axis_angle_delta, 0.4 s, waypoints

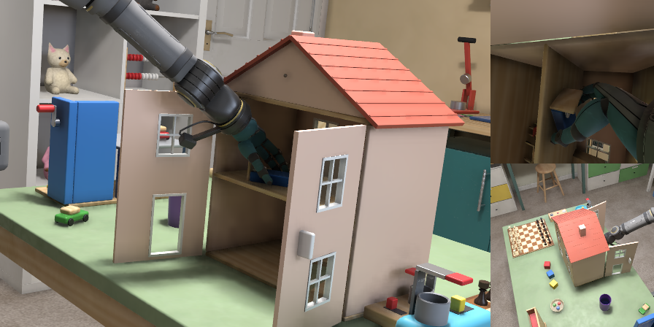R 384 574 831, 56 33 -77, -50 87 1, 68, tips 13 1 105, 18 85 104, 3 77 105. Camera 1268 -304 1085, -73 66 -19, 66 75 10

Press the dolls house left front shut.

position: 0.3 -0.7 1.8; rotation: 0.85 0.53 0.00 4.8; gripper: 6.4; thumb: 0.0 0.0 0.0; index: 0.0 -0.7 0.1; middle: 0.0 0.0 0.0
